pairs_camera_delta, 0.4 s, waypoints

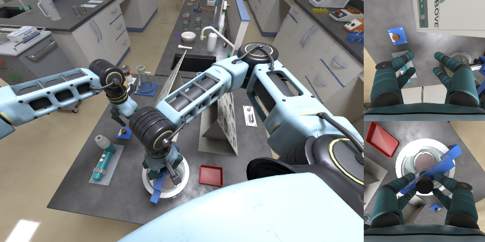R -55 144 441, 0 58 81, -84 44 -31, 35, tips 18 -25 131, 19 26 131, -19 25 131, -19 -26 131. L -200 5 548, 0 58 81, 95 25 -18, 38, tips 18 27 131, 19 -27 131, -19 -27 131, -19 27 131. Base. Camera 1544, 0 -58 -82

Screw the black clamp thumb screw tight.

R: position x=+0 y=+0 z=-1 rotation rx=+0.8 ry=+2.7 rz=+3.8 grip=-22 thumb thumb_x=+0 thumb_y=+9 thumb_z=+0 index index_x=+0 index_y=-7 index_z=+0 middle middle_x=+0 middle_y=-8 middle_z=+0 ring ring_x=+0 ring_y=+9 ring_z=+0 | L: position x=+0 y=+0 z=+0 index index_x=+0 index_y=+0 index_z=+0 middle middle_x=+0 middle_y=+0 middle_z=+0 ring ring_x=+0 ring_y=+1 ring_z=+0 | base forward=+0 left=+0 turn_left=+0.0
